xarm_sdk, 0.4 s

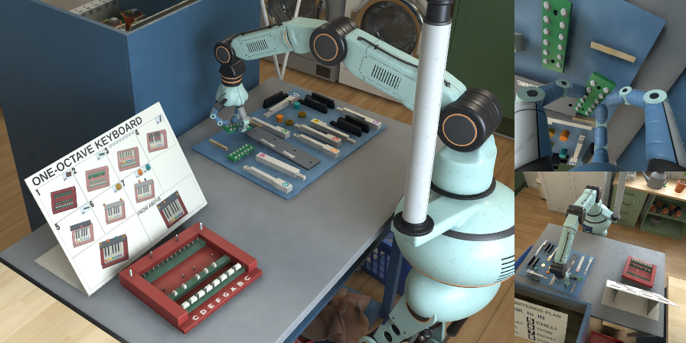R 647 223 50, 0 0 -100, 100 4 -1, 25, tips 0 -32 133, 12 11 130, -10 8 129. Base. Camera -810 1172 1140, 66 -47 -59, -58 -82 1
arm.set_servo_cartesian([647.1, 223.2, 49.6, -179.7, 0.2, 92.1])
arm.set_gripper_position(148)
arm.move_thumb(0.0, -31.9, 132.7)
arm.move_index(12.0, 10.7, 130.0)
arm.move_middle(-10.4, 8.2, 128.9)
base.move(0.0, 0.0, 0.0)

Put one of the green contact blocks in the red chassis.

arm.set_servo_cartesian([558.5, 266.8, 79.8, -179.4, 2.5, 93.8])
arm.set_gripper_position(61)
arm.move_thumb(0.0, -26.3, 130.0)
arm.move_index(10.0, 4.7, 128.0)
arm.move_middle(-10.0, 5.9, 128.2)
base.move(-0.1, -0.1, 0.0)
